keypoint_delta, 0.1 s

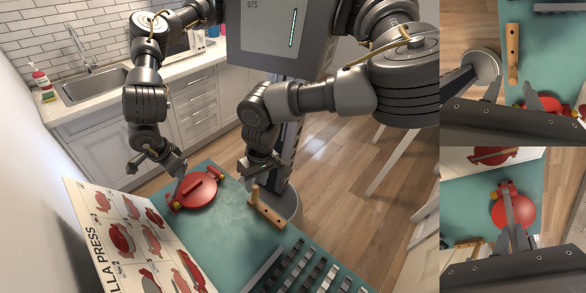R -162 486 415, 18 97 17, -69 0 72, 16. L 78 511 385, 0 100 0, -89 0 -46, 44. Base. Camera 627, -4 67 74, 100 7 0

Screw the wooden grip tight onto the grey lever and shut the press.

R500499500488501510510501488 L499522500502500499502499499 B500500500
